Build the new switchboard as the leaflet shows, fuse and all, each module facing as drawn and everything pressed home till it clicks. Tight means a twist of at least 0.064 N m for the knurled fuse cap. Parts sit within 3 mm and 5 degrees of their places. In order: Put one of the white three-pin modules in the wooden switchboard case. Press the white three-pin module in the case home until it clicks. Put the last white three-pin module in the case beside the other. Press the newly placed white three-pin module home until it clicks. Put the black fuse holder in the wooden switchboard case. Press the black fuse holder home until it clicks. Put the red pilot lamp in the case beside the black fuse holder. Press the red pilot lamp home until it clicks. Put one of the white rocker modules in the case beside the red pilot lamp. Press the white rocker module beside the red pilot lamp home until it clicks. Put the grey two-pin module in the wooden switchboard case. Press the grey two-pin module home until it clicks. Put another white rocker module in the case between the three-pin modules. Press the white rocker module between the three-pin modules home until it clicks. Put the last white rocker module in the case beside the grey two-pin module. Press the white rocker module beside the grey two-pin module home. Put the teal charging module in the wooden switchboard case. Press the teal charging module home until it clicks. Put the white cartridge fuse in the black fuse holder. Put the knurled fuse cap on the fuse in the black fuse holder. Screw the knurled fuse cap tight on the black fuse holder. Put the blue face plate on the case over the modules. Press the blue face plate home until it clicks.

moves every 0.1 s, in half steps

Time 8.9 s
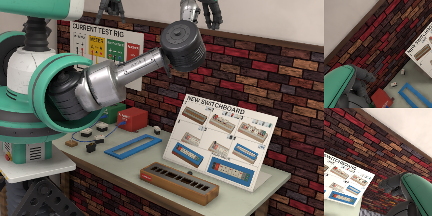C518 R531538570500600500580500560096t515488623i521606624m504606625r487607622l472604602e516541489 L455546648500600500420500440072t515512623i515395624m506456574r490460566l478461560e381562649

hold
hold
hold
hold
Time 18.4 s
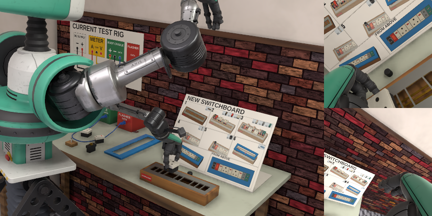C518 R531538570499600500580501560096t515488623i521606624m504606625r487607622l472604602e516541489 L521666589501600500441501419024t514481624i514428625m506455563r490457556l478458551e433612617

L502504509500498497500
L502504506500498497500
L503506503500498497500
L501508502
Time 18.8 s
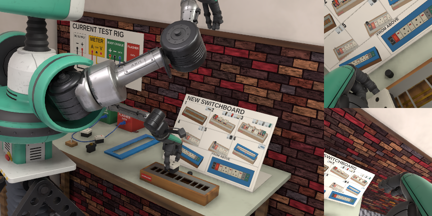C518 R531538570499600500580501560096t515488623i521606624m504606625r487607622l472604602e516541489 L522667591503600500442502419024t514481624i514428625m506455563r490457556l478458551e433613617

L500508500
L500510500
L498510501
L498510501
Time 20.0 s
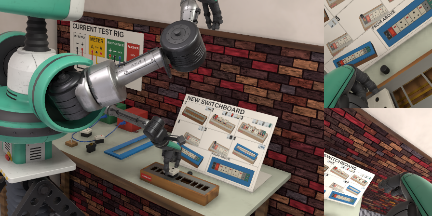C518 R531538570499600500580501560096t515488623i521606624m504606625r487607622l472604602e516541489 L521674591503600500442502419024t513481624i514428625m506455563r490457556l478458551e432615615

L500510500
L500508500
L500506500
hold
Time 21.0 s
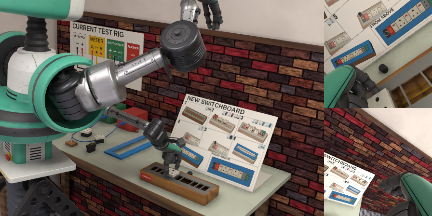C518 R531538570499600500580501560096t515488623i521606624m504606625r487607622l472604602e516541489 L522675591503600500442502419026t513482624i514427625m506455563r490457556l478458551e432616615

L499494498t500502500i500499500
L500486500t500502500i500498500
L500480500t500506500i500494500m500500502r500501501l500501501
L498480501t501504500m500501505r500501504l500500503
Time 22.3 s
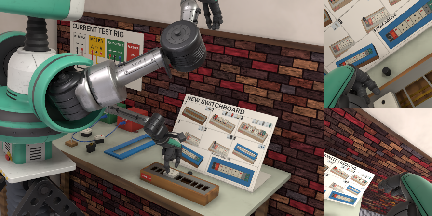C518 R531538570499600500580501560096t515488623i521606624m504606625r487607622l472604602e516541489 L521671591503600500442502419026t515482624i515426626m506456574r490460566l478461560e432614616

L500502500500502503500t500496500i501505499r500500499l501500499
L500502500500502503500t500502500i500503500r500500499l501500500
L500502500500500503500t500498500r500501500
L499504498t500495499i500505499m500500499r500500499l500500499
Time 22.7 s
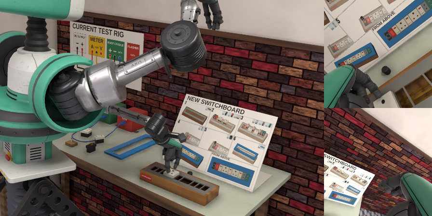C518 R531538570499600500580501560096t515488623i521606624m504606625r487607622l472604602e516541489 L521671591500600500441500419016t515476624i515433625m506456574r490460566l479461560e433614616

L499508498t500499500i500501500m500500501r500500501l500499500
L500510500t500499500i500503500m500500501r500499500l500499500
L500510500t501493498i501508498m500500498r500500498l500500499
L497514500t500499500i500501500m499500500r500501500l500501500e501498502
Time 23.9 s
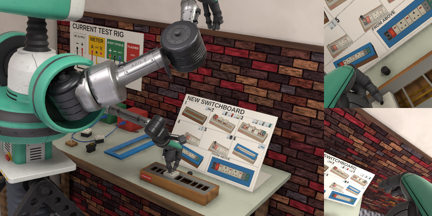C518 R531538570499600500580501560096t515488623i521606624m504606625r487607622l472604602e516541489 L522673591502600501441502419004t515467623i516441624m506456567r490460560l479460554e433614616

Lt501499500r500499499l500499499
Lr500499499
L500494500t500509502i499491502m500501506r500501504l500501504
L498470504500500503500t500517502i499486502r500501505
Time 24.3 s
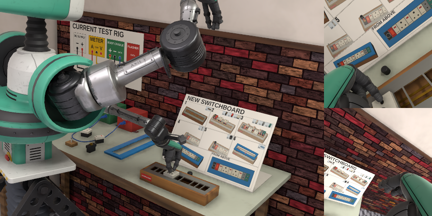C518 R531538570500600500580501560096t515488623i521606624m504606625r487607622l472604602e516541489 L522672591501600501441502419005t515468623i516438624m507456567r490459560l478460554e433614616

L489448515t500520501i500482501
L465450539498496501500t500518500i500482500m500500502r500500502l500500502
L443466563498494501500t500513500i500486500m500499503r500500502e450488562
L431482576498494501500l500500502e436488566
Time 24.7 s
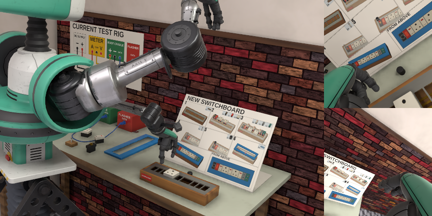C518 R532538570499600500580501560096t515488623i521606624m504606625r487607622l472604602e516541489 L517664597500600500443500418036t515489625i515418626m507457572r490460564l478461558e427612624

L429494580500494500500r500500502e427492563
L429500580501494502500e424492555
L429502580501494502500e421490550
L431498579498494501500l501500500e419484544
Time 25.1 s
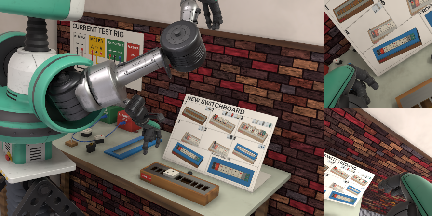C518 R531538570499600500580501560096t515488623i521606624m504606625r487607622l472604602e516541489 L499663616500600500447501415045t515494625i515413626m507456574r490460566l478461559e410610636

L428500578498492501500e416480538
L428498578500492500500e415476534
L428500578501494502500e416474528
L431500579501494502500e417472524
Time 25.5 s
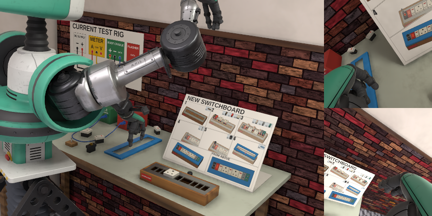C518 R531538570499600500580501560096t515488623i521606624m504606625r487607622l472604602e516541488 L483663632500600500451500413045t515494625i515413626m507456574r490460566l479461559e391605643

L432500580500494500500
L429500580500494500500
L428498578500494500500
L429498577500494500500
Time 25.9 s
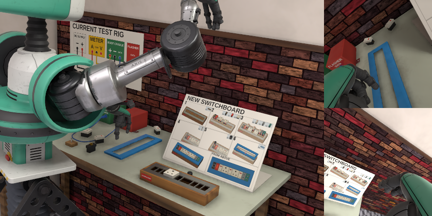C518 R531538570499600500580501560096t515488623i521606624m504606625r487607622l472604602e516541489 L468663649500600500455500411045t515494625i515413626m507456574r490460566l479461559e373598645

L431500579500492500500
L429498580500492500500
L429500580498494501500
L431498579500494500500
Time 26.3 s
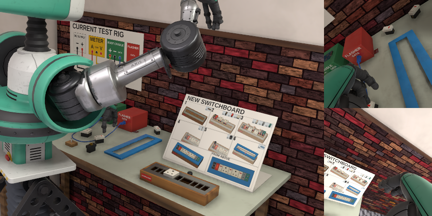C518 R531538570499600500580501560096t515488623i521606624m504606625r487607622l472604602e516541489 L452663666500600500460500409045t515494625i515413626m507456574r490460566l479461559e359589644

L431498579500494500500
L429500580500494500500
L431498579500494500500
L431498579500492500500
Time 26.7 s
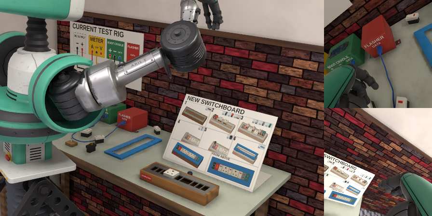C518 R531538570499600500580501560096t515488623i521606624m504606625r487607622l472604602e516541489 L437663683500600499464499407045t515494625i515413626m507456574r490460566l479461559e350582641

L432502577500492500500
L443518565503494500500
L455534549
L475540527500498500500
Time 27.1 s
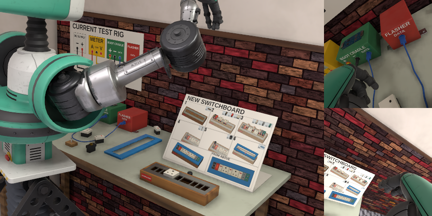C518 R531538570499600500580501560096t515488623i521606624m504606625r487607622l472604602e516541489 L425666696500600500468500405045t515494625i515413626m507456574r490460566l479461559e347579639

L492534509
L500520500
hold
hold
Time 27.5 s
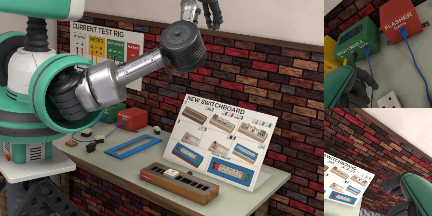C518 R531538570499600500580501560096t515488623i521606624m504606625r487607622l472604602e516541489 L423672698500600500468500405045t515494625i515413626m507456574r490460566l479461559e348581640

hold
L500500500
L500502503
L499504508
L499506514
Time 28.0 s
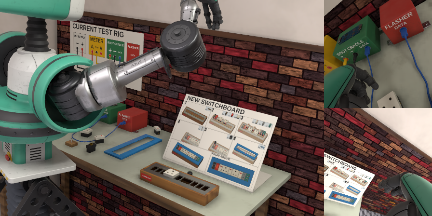C518 R531538570500600500580501560096t515488623i521606624m504606625r487607622l472604602e516541489 L423672698500600500468500405045t515494625i515413626m507456574r490460566l479461559e348581640

L499504511
hold
hold
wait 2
L501516502503502500500t500499500i500502500
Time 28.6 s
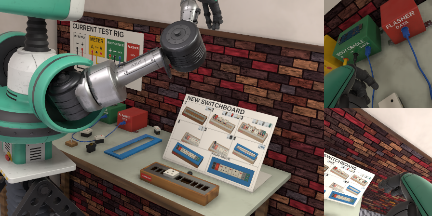C518 R531538570499600500580501560096t515488623i521606624m504606625r487607622l472604602e516541489 L422673700500600500468500405045t515494625i515413626m507456574r490460566l479461559e349582640

L501532502t500497500i500503500
L501538502i500504500
L500534500t500497500i500503500
L500524500t500497500i500504500
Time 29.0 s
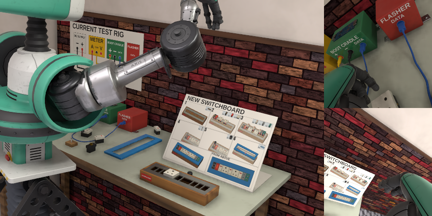C518 R531538570499600500580501560096t515488623i521606624m504606625r487607622l472604602e516541489 L423680700500600501467501406040t515492625i515417626m507456574r490460566l479461559e351586641

L498514501i500504500
Lt500498500i500504500
L499502498t500497500i500505500
Li500505500
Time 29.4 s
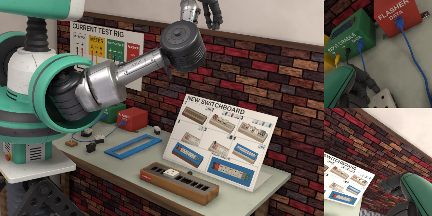C518 R531538570499600500580501560096t515488623i521606624m504606625r487607622l472604602e516541489 L423682700500600501467501406034t515489625i515422626m507456574r490460566l479461559e352587641

Lt500496500i500506500
Lt500496500i500506500
Lt500496500i500506500
Lt500495500i500507500
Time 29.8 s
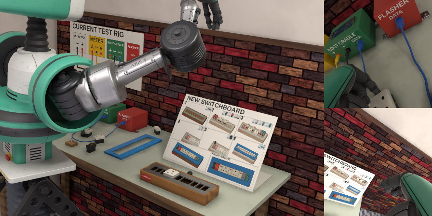C518 R531538570499600500580501560096t515488623i521606624m504606625r487607622l472604602e516541489 L423682700500600501467501406028t515485625i515428626m507456574r490460566l479461559e352587641

Lt500495499i500506499
Lt501488498i502512497m500500497r500500497l500500498
Lt501481496i502518494
Lt501480496i502518494m500500497r500500497l501500497
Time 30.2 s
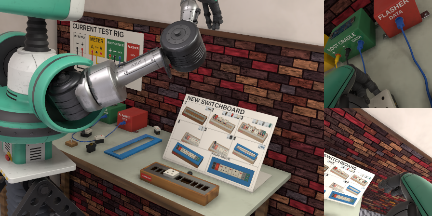C518 R531538570499600500580501560096t515488623i521606624m504606625r487607622l472604602e516541489 L423682700500600501467501406025t515484624i515430625m507456571r491460564l479461558e352587641

Lt501479496i502520495m500500497r500500497
Lm500500497l501500498
Li503520495m500500497r500500497l500500498
Lm500500497r500500497l500500498
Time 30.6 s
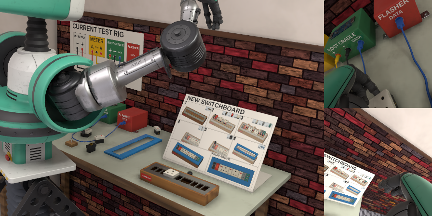C518 R531538570499600500580501560096t515488623i521606624m504606625r487607622l472604602e516541489 L423682700500600501467501406025t515484624i514430626m507456568r491460561l479461555e352587641

L500494500
L502470499m500500497r499499497l500499498
L502442499499500498500
L500416497m500500497l500499498
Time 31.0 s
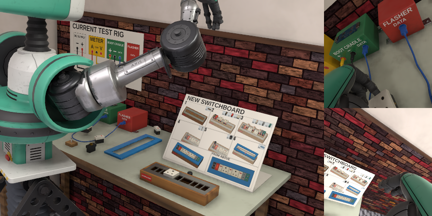C518 R531538570499600500580501560096t515488623i521606624m504606625r487607622l472604602e516541489 L423676700500600501467501405025t515484624i514430626m507456565r490460558l479460553e350584640

L506402492498504501500
L525414471498514501500m500499499r500499499l500499499
L546436449499524498500
L560466432500530500500
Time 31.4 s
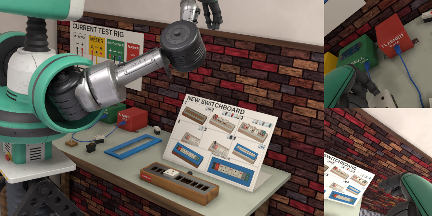C518 R531538570500600500580501560096t515488623i521606624m504606625r487607622l472604602e516541489 L430657693501600500456501410026t515484624i514430626m507455563r490459557l478459551e345577638

L569488424498534501500t501479496r500498499
L571500420498534501500
L571500420499534498500
L571500420499536498500
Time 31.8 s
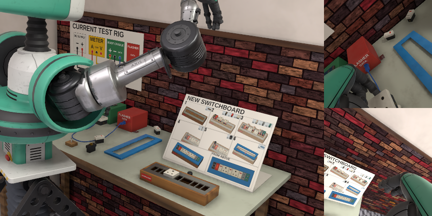C518 R531538570499600500580501560096t515488623i521606624m504606625r487607622l472604602e516541489 L445657676500600500435500424026t515484624i514430626m507455563r490457556l478459551e348580640

L571500420500536500500e534520515
L571500420500534500500
L572498422500534500500
L571502420498536501500
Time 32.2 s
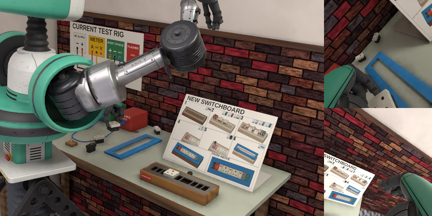C518 R531538570500600500580501560096t515488623i521606624m504606625r487607622l472604602e516541489 L461657659499600500417500444026t515484624i514430626m507455563r490457556l478459551e356585643

L571500423499536498500
L569498421499534498500
L569498421499534498500
L571498420500534500500
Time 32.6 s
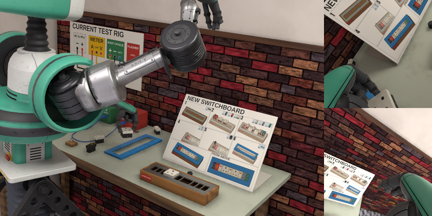C518 R531538570500600500580501560096t515488623i521606624m504606625r487607622l472604602e516541489 L477657643500600500405500467026t515484624i514430626m507455563r490457556l478459551e368592646

L571500420500534500500
L572500422499536498500e574522500
L572500422499536498500e577518497
L569498421500534497500e580518492
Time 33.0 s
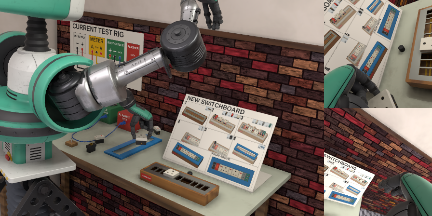C518 R531538570500600500580501560096t515488623i521606624m504606625r487607622l472604602e516541489 L493657626500600500400500493026t515484624i514430626m507455563r490457556l478459551e384598646

L568500420500534500500
L569498421500534500500
L572498422499534498500
L571498420499534498500
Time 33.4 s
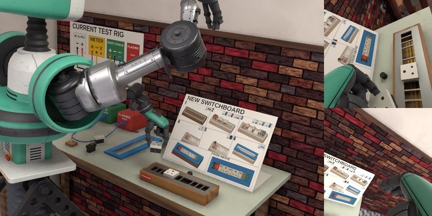C518 R531538570500600500580501560096t515488623i521606624m504606625r487607622l472604602e516541489 L507657611499600500401499516026t515484624i514430626m507455563r490457556l478459551e402601643

L571498420499534498500
L569498421500534497500t500480496e585500458
L571498423500536497500
L571498423499534498500
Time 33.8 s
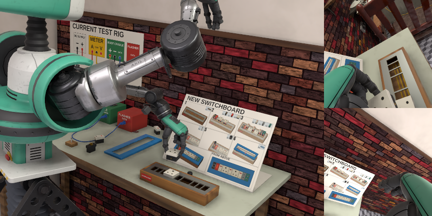C518 R531538570500600500580501560096t515488623i521606624m504606625r487607622l472604602e516541489 L524657592500600500410500544026t514484624i514430626m507455563r490457556l478459551e421602634

L568506423499532498500
L555524439502526499500
L540542458502520499500
L521546479
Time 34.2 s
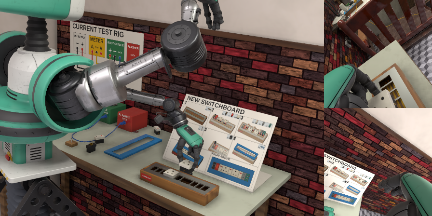C518 R531538570499600500580501560096t515488623i521606624m504606625r487607622l472604602e516541489 L535662581499600500419499559026t514483624i514430626m507455563r490457556l478459551e436604620

L506538495499502498500
L498522501
hold
hold
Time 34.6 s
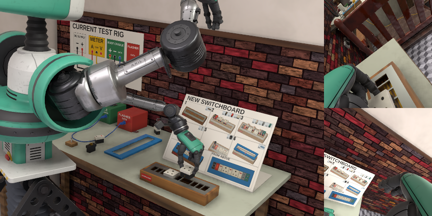C518 R531538570500600500580501560096t515488623i521606624m504606625r487607622l472604602e516541489 L536667580500600500420500560026t514483624i514430626m507455563r490457556l478459551e437606617

hold
L497502500
L496504498500498497500
L493504498500496497500
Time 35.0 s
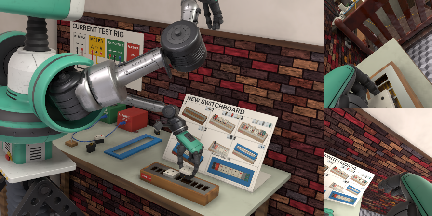C518 R531538570499600500580501560096t515488623i521606624m504606625r487607622l472604602e516541489 L535668580501600500419501559026t514483624i514430626m507455563r490457556l478459551e436607617

L494506500
L497508500500498500500
L500510500
L502510499
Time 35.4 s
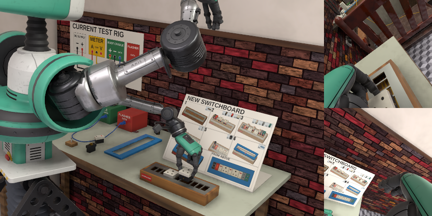C518 R531538570499600500580501560096t515488623i521606624m504606625r487607622l472604602e516541489 L535670580501600500418501558026t514483624i514430626m507455563r490457556l478459551e436608618

L500510500t503480496
L500510500
L500510500
L500510500
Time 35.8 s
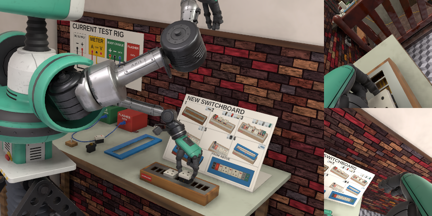C518 R531538570499600500580501560096t515488623i521606624m504606625r487607622l472604602e516541489 L535672580501600500418501558026t515483624i514430626m507455563r490457556l478459551e436609617

L500510500
L497512500
L499512498
L500510500
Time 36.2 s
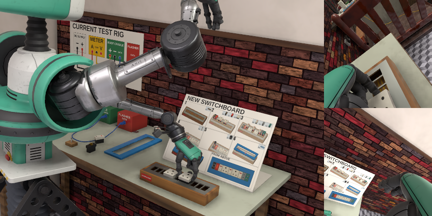C518 R531538570499600500580501560096t515488623i521606624m504606625r487607622l472604602e516541489 L535674580501600500418501558026t514483624i514430626m507455563r490457556l478459551e436610616

L500508500
L498508501
hold
hold
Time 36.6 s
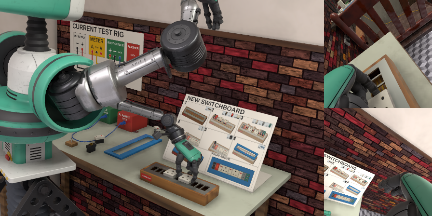C518 R531538570499600500580501560096t515488623i521606624m504606625r487607622l472604602e516541489 L535676580501600500418501558026t514483624i514430626m507455563r490457556l478459551e436610615

L500500500
hold
Lt501485498i503516496
Lt500495499i501505499
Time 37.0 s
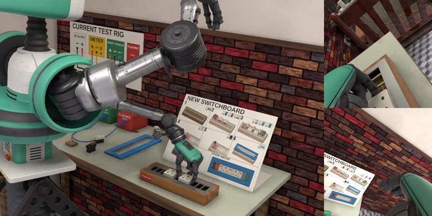C518 R531538570499600500580501560096t515488623i521606624m504606625r487607622l472604602e516541489 L535676580501600500418501558026t514484624i515430626m507455563r490457556l478459551e436610615

Lt500501500i500499500
L500496500t500501500i499499500
L500492500t500502500i499498500e501492507
L500486500t500502500i500498500e501488510
